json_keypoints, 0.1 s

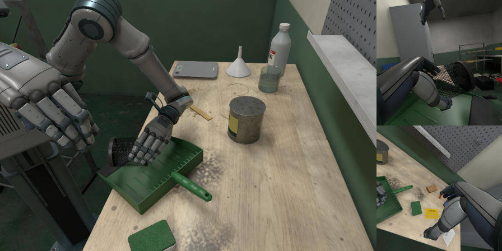R 493 142 1243, 0 0 -100, 79 61 0, 93, tips 15 -10 122, 21 103 119, 4 105 123, -13 105 119, -28 101 98. L 355 286 985, 3 -77 -64, -71 43 -55, 73, tips 15 -2 123, 21 -91 122, 4 -89 123, -12 -85 119, -28 -85 106. Camera 834 139 1461, -64 44 -63, 59 80 -4
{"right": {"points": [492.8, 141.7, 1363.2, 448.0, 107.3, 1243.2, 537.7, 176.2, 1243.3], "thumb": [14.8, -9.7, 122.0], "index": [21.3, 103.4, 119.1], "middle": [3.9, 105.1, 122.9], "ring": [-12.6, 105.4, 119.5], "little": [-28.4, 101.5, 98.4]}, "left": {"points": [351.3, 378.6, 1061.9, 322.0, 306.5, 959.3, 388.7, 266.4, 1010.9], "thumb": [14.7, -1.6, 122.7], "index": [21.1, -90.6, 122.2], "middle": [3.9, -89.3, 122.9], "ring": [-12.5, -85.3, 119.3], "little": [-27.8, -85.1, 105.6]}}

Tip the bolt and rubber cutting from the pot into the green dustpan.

{"right": {"points": [492.7, 141.7, 1363.4, 447.8, 107.3, 1243.4, 537.5, 176.2, 1243.4]}, "left": {"points": [362.9, 392.7, 1055.0, 329.5, 305.4, 970.2, 389.6, 277.4, 1011.2], "thumb": [17.7, -27.6, 120.7], "index": [20.1, -70.6, 122.1], "middle": [3.9, -88.3, 122.9], "ring": [-12.4, -82.8, 119.3], "little": [-27.8, -85.1, 105.9]}}
